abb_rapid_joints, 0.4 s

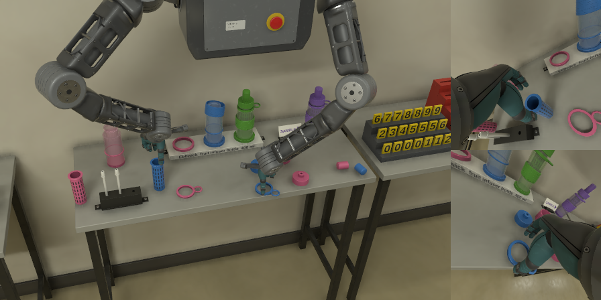R joints -38 13 -47 76 -78 -56 122, 33 -114 32, 1 -1 -100, 92 -38 2, 77, tips 15 2 125, 23 94 126, 7 95 125, -10 40 65. L joints -41 51 -45 115 -50 -56 107, 122 254 154, 0 0 -100, -97 -23 0, 66, tips 15 -7 124, 24 -87 125, 7 -87 125, -10 -41 66. Torso joints 739. Base. Camera -1210 346 1213, 76 -19 -62, -23 -97 1
T_ROB_R: MoveAbsJ [-38.4,12.8,-47.5,75.6,-77.6,-55.7,122.4], vmax, fine, tool0;
T_ROB_R: g_MoveTo 77.4;
T_ROB_R: Set_thumb [15.2,1.9,125.0];
T_ROB_R: Set_index [23.4,93.6,125.8];
T_ROB_R: Set_middle [6.5,95.0,125.3];
T_ROB_R: Set_ring [-9.8,40.1,65.0];
T_ROB_L: MoveAbsJ [-41.4,51.0,-45.1,115.3,-50.0,-55.6,106.7], vmax, fine, tool0;
T_ROB_L: g_MoveTo 65.5;
T_ROB_L: Set_thumb [15.0,-6.8,124.5];
T_ROB_L: Set_index [23.8,-87.3,125.4];
T_ROB_L: Set_middle [6.5,-87.4,125.0];
T_ROB_L: Set_ring [-9.8,-40.7,66.0];
Set_torso [738.7];
Set_base [0.0,0.0,0.0];

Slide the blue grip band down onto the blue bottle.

T_ROB_R: MoveAbsJ [-35.7,10.9,-47.8,69.3,-78.9,-54.9,126.3], vmax, fine, tool0;
T_ROB_R: g_MoveTo 71.2;
T_ROB_R: Set_thumb [15.3,5.6,124.7];
T_ROB_R: Set_index [23.4,90.0,125.7];
T_ROB_R: Set_middle [6.5,89.9,125.3];
T_ROB_R: Set_ring [-9.8,40.0,65.3];
T_ROB_L: g_MoveTo 66.0;
T_ROB_L: Set_thumb [15.0,-6.5,124.4];
T_ROB_L: Set_index [23.8,-86.7,125.3];
T_ROB_L: Set_middle [6.6,-87.0,125.0];
T_ROB_L: Set_ring [-9.8,-40.7,65.6];
